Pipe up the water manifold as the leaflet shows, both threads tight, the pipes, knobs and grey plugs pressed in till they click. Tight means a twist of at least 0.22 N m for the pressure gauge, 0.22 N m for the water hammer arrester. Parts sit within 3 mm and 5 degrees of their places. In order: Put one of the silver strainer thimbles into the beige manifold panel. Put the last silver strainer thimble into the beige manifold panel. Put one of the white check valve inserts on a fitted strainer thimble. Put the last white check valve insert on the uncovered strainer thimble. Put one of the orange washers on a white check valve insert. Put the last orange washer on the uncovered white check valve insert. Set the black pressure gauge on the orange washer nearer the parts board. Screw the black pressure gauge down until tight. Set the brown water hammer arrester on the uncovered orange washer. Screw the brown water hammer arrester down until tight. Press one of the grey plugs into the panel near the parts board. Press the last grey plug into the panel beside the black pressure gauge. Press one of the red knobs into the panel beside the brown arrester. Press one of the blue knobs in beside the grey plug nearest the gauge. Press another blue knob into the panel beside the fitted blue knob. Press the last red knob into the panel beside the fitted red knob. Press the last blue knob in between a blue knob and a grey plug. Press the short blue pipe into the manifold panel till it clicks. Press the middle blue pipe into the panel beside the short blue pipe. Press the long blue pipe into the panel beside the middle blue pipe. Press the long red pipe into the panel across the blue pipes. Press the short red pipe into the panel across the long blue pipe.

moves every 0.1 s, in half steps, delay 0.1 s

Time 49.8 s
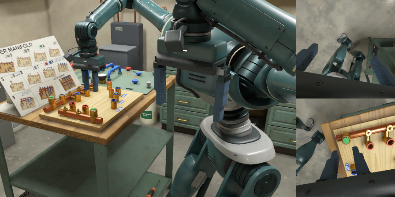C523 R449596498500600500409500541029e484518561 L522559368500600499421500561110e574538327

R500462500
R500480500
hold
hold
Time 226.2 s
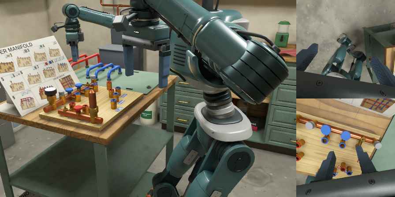C523 R419589573501600500491500600043e483556604 L502559411499600499432500573110e547538362

B499499502
B496495508
B490490518
B484483529
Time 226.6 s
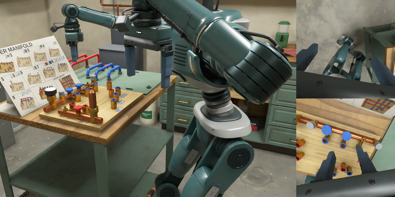C523 R418589572501600500490500599043e482556605 L504559411500600500431500572110e549538362

B478477538
B474472547
B471468554
B469465558
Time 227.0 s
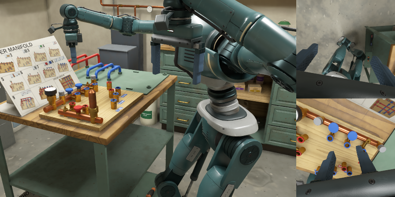C523 R418589566501600500477500597043e478556606 L523559417500600500422500563110e571538373

B467464560
B467464560
B467464561
B470466557
